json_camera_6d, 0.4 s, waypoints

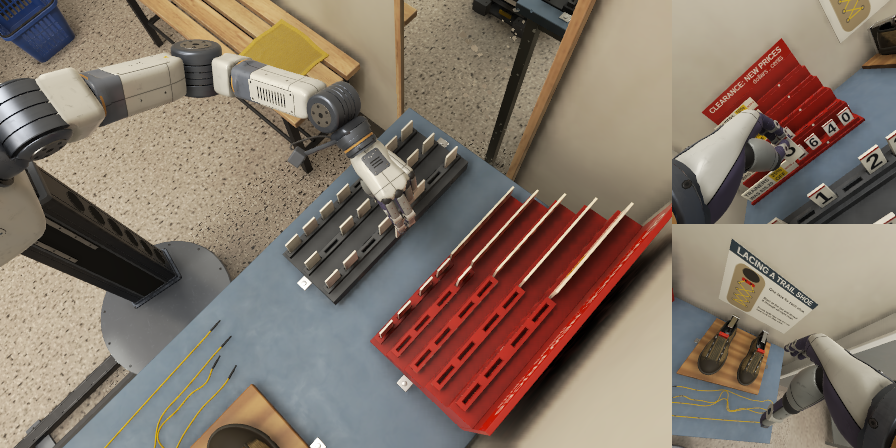R -412 257 481, 13 36 92, 55 75 -37, 96, tips 15 -12 123, 21 106 124, 4 106 125, -13 107 122, -28 104 102. L 106 -13 896, 37 63 68, -48 -50 72, 0, tips 19 -59 116, 22 -73 129, 4 -67 129, -9 -33 67, -20 -33 62. Base. Camera 990, -13 -36 -92
{"right": {"position": [-0.412, 0.257, 0.481], "rotation": [0.822, -0.560, 0.104, 0.555, 0.746, -0.369], "gripper": 0.096, "thumb": [0.015, -0.012, 0.123], "index": [0.021, 0.106, 0.124], "middle": [0.004, 0.106, 0.125], "ring": [-0.013, 0.107, 0.122], "little": [-0.028, 0.104, 0.102]}, "left": {"position": [0.106, -0.013, 0.896], "rotation": [-0.797, 0.592, -0.119, -0.480, -0.502, 0.719], "gripper": 0.000, "thumb": [0.019, -0.059, 0.116], "index": [0.022, -0.073, 0.129], "middle": [0.004, -0.067, 0.129], "ring": [-0.009, -0.033, 0.067], "little": [-0.020, -0.033, 0.062]}, "base": [0.000, 0.000, 0.000]}

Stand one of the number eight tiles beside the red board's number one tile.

{"right": {"position": [-0.412, 0.257, 0.481], "rotation": [0.822, -0.561, 0.104, 0.555, 0.746, -0.368], "gripper": 0.096, "thumb": [0.015, -0.012, 0.123], "index": [0.021, 0.106, 0.124], "middle": [0.004, 0.106, 0.125], "ring": [-0.013, 0.107, 0.122], "little": [-0.028, 0.104, 0.102]}, "left": {"position": [0.164, 0.080, 0.867], "rotation": [-0.796, 0.594, -0.118, -0.480, -0.499, 0.722], "gripper": 0.000, "thumb": [0.019, -0.063, 0.114], "index": [0.022, -0.070, 0.128], "middle": [0.004, -0.064, 0.128], "ring": [-0.010, -0.033, 0.067], "little": [-0.019, -0.034, 0.063]}, "base": [0.000, 0.000, 0.000]}
